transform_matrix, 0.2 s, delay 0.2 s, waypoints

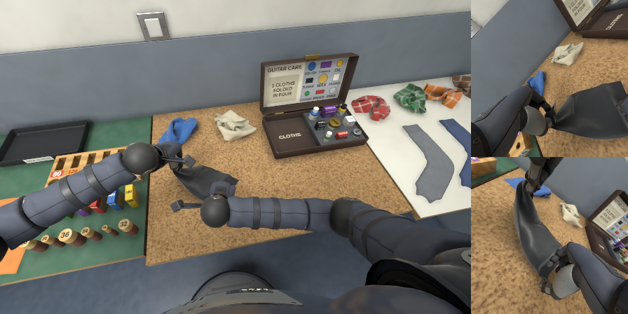R 405 7 25, -1 0 -100, 98 -19 -1, 18, tips 15 24 124, 16 70 126, 6 43 74, -10 40 66, -21 39 59. L 509 124 117, 0 0 -100, -97 22 0, 0, tips 16 -40 123, 17 -53 125, 7 -45 63, -10 -43 56, -22 -42 51. Base. Head -8 55. Camera 122 -9 691, 57 -8 -82, -14 -99 0
right matrix: 0.189 0.982 -0.006 0.405 0.982 -0.189 0.002 0.007 0.001 -0.007 -1.000 0.025; gripper: 0.018; thumb: 0.015 0.024 0.124; index: 0.016 0.070 0.126; middle: 0.006 0.043 0.074; ring: -0.010 0.040 0.066; little: -0.021 0.039 0.059
left matrix: -0.223 -0.975 0.000 0.509 -0.975 0.223 -0.003 0.124 0.003 -0.001 -1.000 0.117; gripper: 0.000; thumb: 0.016 -0.040 0.123; index: 0.017 -0.053 0.125; middle: 0.007 -0.045 0.063; ring: -0.010 -0.043 0.056; little: -0.022 -0.042 0.051
base: 0.000 0.000 0.000
head: -0.140 0.958

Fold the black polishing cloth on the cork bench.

right matrix: 0.189 0.982 -0.004 0.404 0.982 -0.189 0.005 0.011 0.004 -0.005 -1.000 0.013; thumb: 0.015 0.024 0.125; index: 0.015 0.070 0.126; middle: 0.006 0.043 0.075; little: -0.022 0.039 0.059
left matrix: -0.231 -0.973 0.000 0.509 -0.973 0.231 -0.002 0.122 0.002 -0.001 -1.000 0.117; thumb: 0.019 -0.070 0.108; index: 0.022 -0.025 0.108; ring: -0.010 -0.043 0.055; little: -0.021 -0.042 0.051
head: -0.143 0.957
